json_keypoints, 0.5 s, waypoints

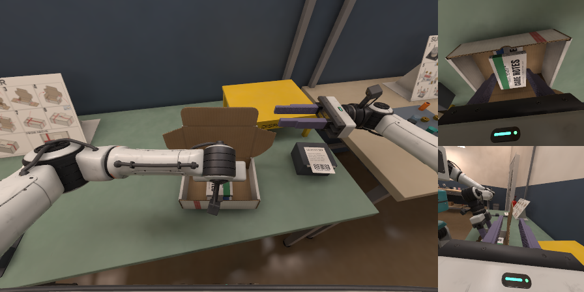R 516 -174 271, 1 100 0, 100 -1 -2, 45. L 432 -2 75, 40 0 -92, 0 100 0, 84. Base. Head 0 50. Camera 147 0 577, 64 0 -76, 0 -100 0
{"right": {"points": [514.3, -294.4, 271.0, 483.1, -174.1, 271.6, 548.0, -174.8, 270.5]}, "left": {"points": [383.6, -1.7, 184.9, 431.9, 49.8, 74.8, 431.5, -54.3, 75.1]}, "base": [0.0, 0.0, 0.000], "head": [-0.001, 0.870]}

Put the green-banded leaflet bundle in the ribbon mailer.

{"right": {"points": [514.1, -294.5, 271.1, 482.9, -174.1, 271.7, 547.8, -174.8, 270.7]}, "left": {"points": [381.9, -1.7, 146.9, 431.1, 60.9, 37.1, 430.6, -65.2, 37.5]}, "base": [0.0, 0.1, 0.000], "head": [-0.003, 0.869]}
